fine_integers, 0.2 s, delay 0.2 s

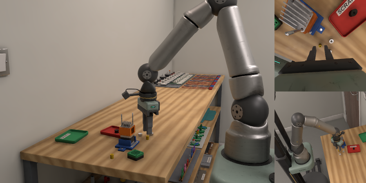R 407 -29 41, 0 0 -100, 64 -77 0, 28. Camera 59 998 414, 35 -92 -20, -93 -36 0
40696,-2903,4096,29524,10600,13,2808

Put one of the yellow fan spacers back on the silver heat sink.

40675,-2931,2325,29527,10584,8,2808
